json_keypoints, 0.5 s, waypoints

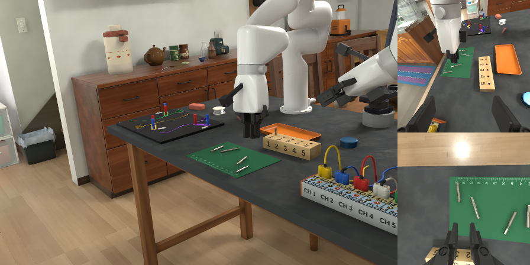R 528 -26 99, 16 14 -98, 11 -99 -13, 20. L 412 159 191, 34 -75 -57, -94 -26 -22, 89. Camera 1207 841 454, -48 -82 -31, -85 53 -8
{"right": {"points": [508.8, -43.3, 216.5, 526.2, -6.6, 101.9, 530.4, -46.1, 96.9]}, "left": {"points": [371.5, 248.1, 260.1, 360.9, 144.5, 179.3, 463.4, 172.8, 203.1]}}

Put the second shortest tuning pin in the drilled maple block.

{"right": {"points": [497.5, -17.6, 158.5, 558.9, 17.9, 59.7, 566.8, -21.4, 58.6]}, "left": {"points": [371.4, 248.0, 260.2, 360.9, 144.5, 179.4, 463.4, 172.7, 203.2]}}
